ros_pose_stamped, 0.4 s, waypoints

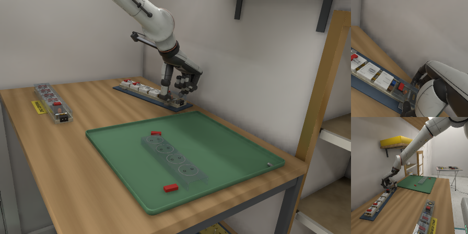R 743 57 25, -2 3 -100, 96 29 -1, 27, tips 23 34 158, 23 100 158, 9 64 89, -15 61 80, -31 60 72. Camera 207 -762 365, 51 77 -38, 85 -53 8
pose: {position: {x: 0.7434, y: 0.0572, z: 0.0254}, orientation: {x: -0.598, y: -0.802, z: -0.003, w: 0.016}}
gripper: {position: 0.0269}
thumb: {thumb_x: 0.0231, thumb_y: 0.0336, thumb_z: 0.1575}
index: {index_x: 0.0232, index_y: 0.0997, index_z: 0.1579}
middle: {middle_x: 0.0089, middle_y: 0.0638, middle_z: 0.0886}
ring: {ring_x: -0.0146, ring_y: 0.0606, ring_z: 0.0797}
little: {little_x: -0.0313, little_y: 0.0596, little_z: 0.0724}

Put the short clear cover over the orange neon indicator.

pose: {position: {x: 0.7437, y: 0.0572, z: 0.0236}, orientation: {x: -0.598, y: -0.802, z: -0.004, w: 0.016}}
gripper: {position: 0.0118}
thumb: {thumb_x: 0.0243, thumb_y: 0.0496, thumb_z: 0.1528}
index: {index_x: 0.0260, index_y: 0.0849, index_z: 0.1529}
middle: {middle_x: 0.0089, middle_y: 0.0632, middle_z: 0.0889}
ring: {ring_x: -0.0148, ring_y: 0.0604, ring_z: 0.0798}
little: {little_x: -0.0302, little_y: 0.0587, little_z: 0.0730}
